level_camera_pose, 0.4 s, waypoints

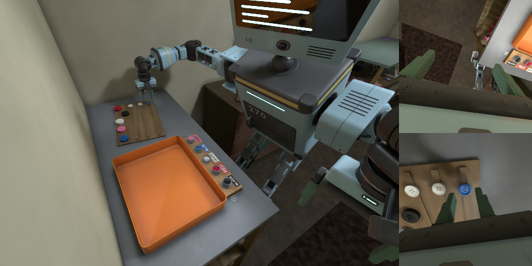R -295 577 990, 0 100 1, 87 -1 49, 36. L 253 329 144, 0 100 -1, -62 1 78, 110. Base. Camera 628, 2 65 76, 100 -3 0
R426644497500600501587499549036 L563582286500600499438501578110 B500500500

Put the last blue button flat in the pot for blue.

R426650497500600501587499549036
